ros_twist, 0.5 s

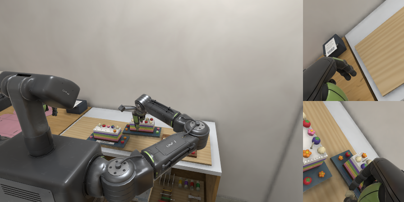R 530 -102 975, 0 0 -100, 87 50 0, 6, tips 15 31 124, 16 59 126, 7 44 71, -10 40 63, -21 39 57. L 444 393 1012, 0 0 -100, -100 1 0, 69, tips 15 -5 124, 23 -89 125, 6 -88 125, -10 -40 66, -22 -39 60. Base. Camera -303 -392 1536, 88 22 -42, 24 -97 1

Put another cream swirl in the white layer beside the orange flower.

right_twist: {linear: {x: -0.052, y: 0.217, z: 0.027}, angular: {x: 0.00, y: 0.00, z: 0.00}}
right_gripper: {position: 0.000}
right_thumb: {thumb_x: 0.000, thumb_y: 0.000, thumb_z: 0.000}
right_index: {index_x: 0.000, index_y: 0.000, index_z: 0.000}
right_middle: {middle_x: 0.000, middle_y: 0.000, middle_z: 0.000}
right_ring: {ring_x: 0.000, ring_y: 0.000, ring_z: 0.000}
right_little: {little_x: 0.000, little_y: 0.000, little_z: 0.000}
left_twist: {linear: {x: 0.000, y: 0.001, z: 0.000}, angular: {x: 0.00, y: 0.00, z: 0.00}}
left_gripper: {position: 0.069}
left_thumb: {thumb_x: 0.000, thumb_y: 0.000, thumb_z: 0.000}
left_index: {index_x: 0.000, index_y: 0.000, index_z: 0.000}
left_middle: {middle_x: 0.000, middle_y: 0.000, middle_z: 0.000}
left_ring: {ring_x: 0.000, ring_y: 0.000, ring_z: 0.000}
left_little: {little_x: 0.000, little_y: 0.000, little_z: 0.000}
cmd_vel: {linear: {x: 0.000, y: 0.000}, angular: {z: 0.000}}
